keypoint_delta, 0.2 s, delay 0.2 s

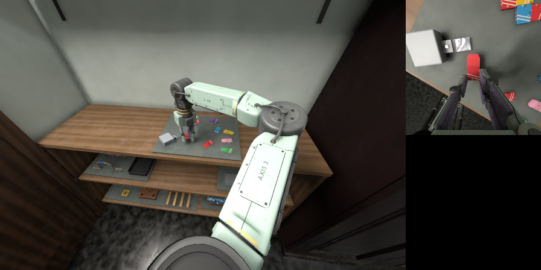R -76 480 524, 1 100 0, 87 -1 50, 24. Camera 526, 0 67 75, 100 0 0

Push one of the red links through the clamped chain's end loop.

R494510490507499496493499500
